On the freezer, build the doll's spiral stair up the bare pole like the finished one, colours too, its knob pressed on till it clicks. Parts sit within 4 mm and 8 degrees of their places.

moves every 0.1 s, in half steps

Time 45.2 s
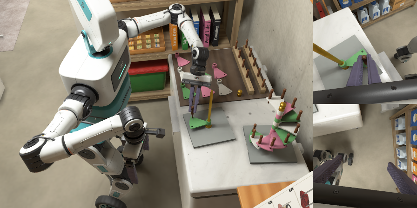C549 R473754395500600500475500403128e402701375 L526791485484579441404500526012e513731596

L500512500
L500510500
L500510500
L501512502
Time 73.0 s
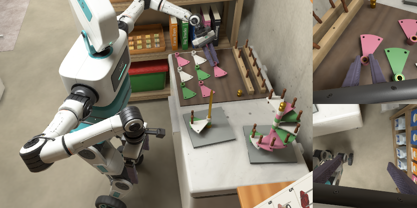C549 R473754395500600500475500403128e402701376 L565804580539579453423500436023e470733636

L498464486500502500500
L496458464500504500500
L491452438498508501500
L486442423500512500500e521490494
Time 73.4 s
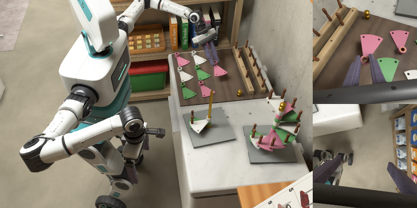C549 R473753395500600500475500403128e402701376 L563795570537579451420500440023e471732635

L484436417500512500500e527486492
Re500498500 L484432415500512500500e530486487
L483432418498514501500e531490485
L481428420498514501500e534486482
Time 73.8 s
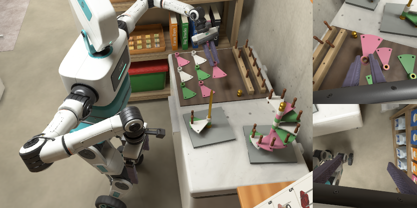C549 R473754395500600500475500403128e402701375 L560780552532579448415500448023e477729633

L479426421498514501500e538482479
L480424423500516500500e541478476
L480424424500516500500e544474471
L478424425500516500500
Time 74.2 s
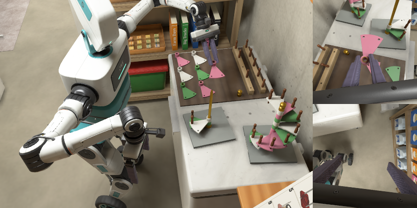C549 R473753395500600500475500403128e402701376 L555763535526579445409500458023e486725627

L478424425498518501500
L478424423498518501500
L478428423500520500500
L479432419500522500500
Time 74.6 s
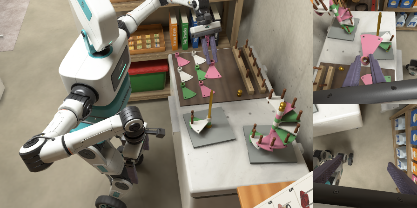C549 R473754395500600500475500403128e402701375 L550747518517579442404500471023e496718618

L479436414498522501500e543458440
L482446407498524499500
L484456403499526498500
L487474398500526500500
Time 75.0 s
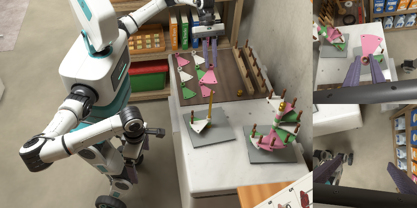C549 R473753395500600500475500403128e402701376 L546736498506579439400500490023e506710602

L491494396498524501500
L495512404498520499500
L497524418498518499500
L500526448
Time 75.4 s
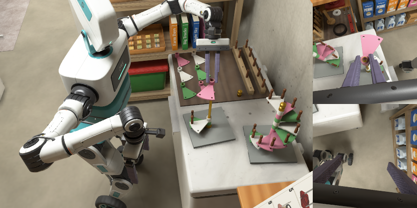C549 R473754395500600500475500403128e402701376 L545739478496579439400499506023e514709584

L502522477500504500500
L501510496
L500504500
hold
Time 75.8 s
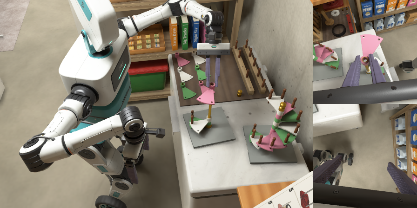C549 R473754395500600500475500403128e402701376 L545741476496579439400500506023e515710582

hold
L501506502
L502514501
L502524501
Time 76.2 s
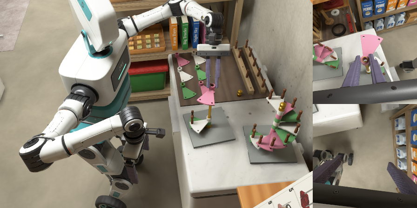C549 R473754395500600500475500403128e402701376 L545743477496579439400500506023e515711582

L500530500
L500534500
L500542500
L500562500e501524512
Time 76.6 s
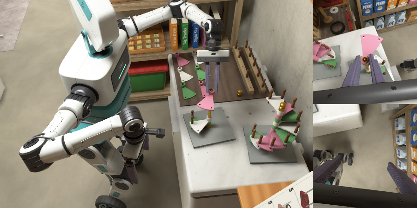C549 R473754395500600500475500403128e402701376 L545752477496579439400500506023e516715584

L500580500e501528512
L500592500
L500596500
L501598502
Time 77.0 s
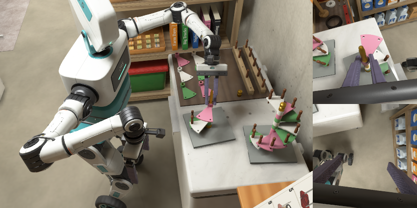C549 R473753395500600500475500403128e402701376 L545772477496579439400500506023e516723586

L501594502
L500576500
L500554500
L498534501
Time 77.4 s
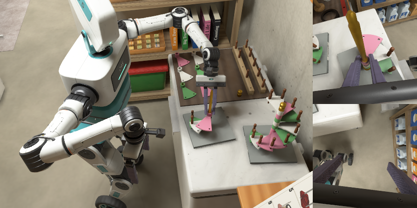C549 R473753395500600500475500403128e402701376 L545787477496579439400500506023e517731586

L500520500
L501510502
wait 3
L500498500500500500513
hold
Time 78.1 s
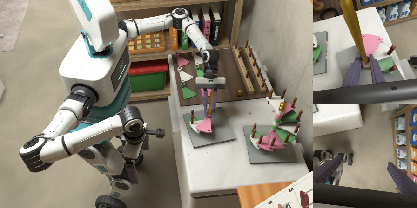C549 R473754395500600500475500403128e402701376 L545789477496579439400500506023e517732586

hold
hold
hold
hold
L499492504
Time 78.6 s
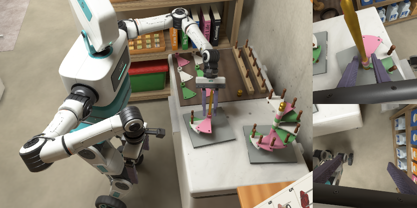C549 R473754395500600500475500403128e402701376 L545789477496579439400500506036e517732586

L501480512
L502464520
L500450529
L507454531e492476521
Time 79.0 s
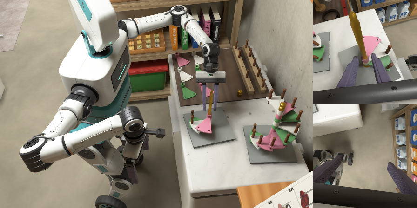C549 R473754395500600500475500403128e402701376 L545782481496579439400500506036e515729590

L516470527500498500500
L536490531498492501500
L563502544496484501500
L581510558496476499500
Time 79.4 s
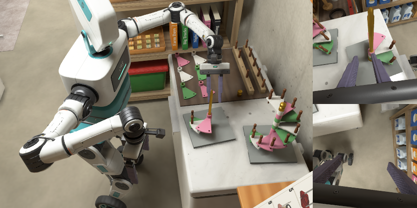C549 R473754395500600500475500403128e402701376 L554778489500578437400500500036e514728594

L587510562496472499500
L587510564496470499500
L590508566495466497500
L587506564493464498500
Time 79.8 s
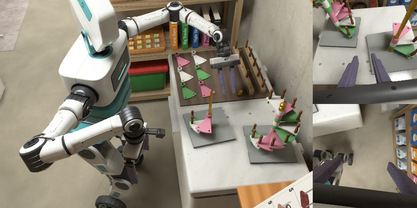C549 R473754395500600500475500403128e402701376 L573780503515576436403500477036e511730600

L583506565493464498500
L579506565495464497500e491498519
L578504563495464497500e491496513
L581504564494464495500e496498507
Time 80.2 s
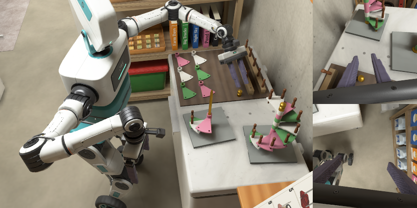C549 R473753395500600500475500403128e402701376 L591781516533572439412499452036e509731603

L584508567496464495500
L586512567496466495500
L584516561497470497500
L573516550497478497500
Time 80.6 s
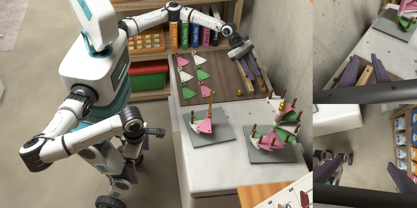C549 R473754395500600500475500403128e402701375 L609784531549569447427500432036e510732602

L551514533499488498500
L530508518499494498500
hold
hold
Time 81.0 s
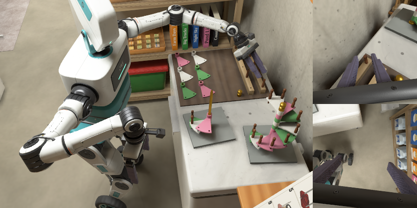C549 R473754395500600500475500403128e402701375 L617786536553568449431500428036e512735598

hold
hold
L507510494500500500496
L515524485500500500490
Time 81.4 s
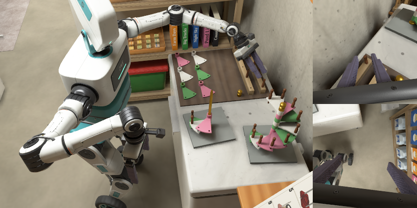C549 R473753395500600500475500403128e402701375 L617786535553568450431500427036e512735598

L517538480
L515546485500500500488
L510542491
L505536496
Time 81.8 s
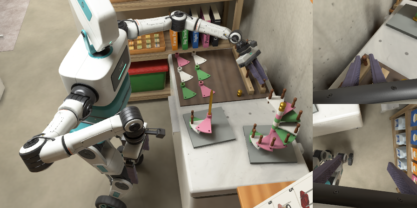C549 R473754395500600500475500403128e402701375 L620795532553568449431500428024e514740591

L502520499
hold
hold
L500500500502500499483
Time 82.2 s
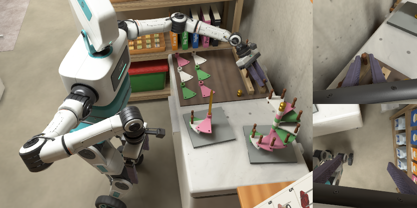C549 R473754395500600500475500403128e402701375 L620798532553568449431500428024e514741590

hold
hold
hold
hold
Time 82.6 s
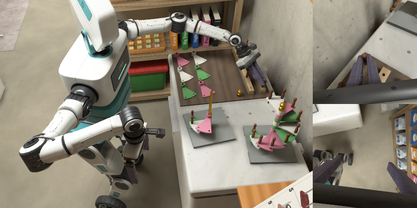C549 R473754395500600500475500403128e402701375 L620798532553568450431500428011e515741590

hold
L500496500
L500484500
L500468500
L500450500
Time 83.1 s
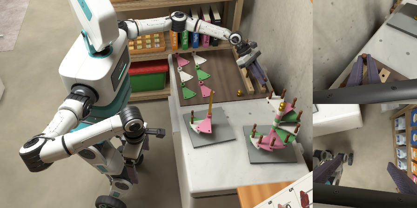C549 R473754395500600500475500403128e402701375 L621794532553568450431501428011e514739591

L498442499
L485450485
L468466470498504501500
L442480452498508501500
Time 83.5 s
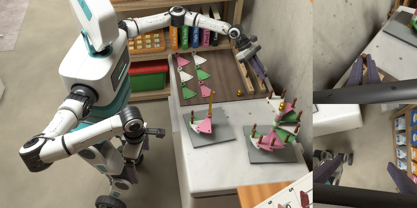C549 R473754395500600500475500403128e402701375 L617784529553568449430500428011e514734594

L423488441500510500500
L410486441500512500500
L403484447501512502500e479472535
L403480451499512502500e478470533
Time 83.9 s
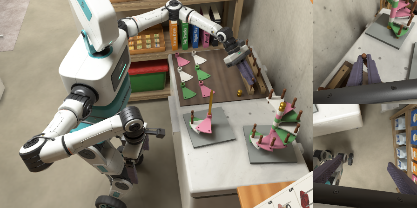C549 R473754395500600500475500403128e402701376 L598781516549568446425501434011e509729603

L402476455499514502500e481480528
L401472460501514502500e479484529
L402468462500514500500e483482521
L402466462500514500500
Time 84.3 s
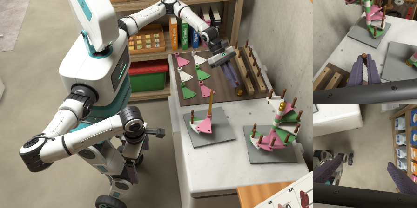C549 R473753395500600500475500403128e402701376 L577775508544568441419501441011e505724609

L400466462501516502500
L402464462501516502500
L405462459501516502500
L406466454501516502500
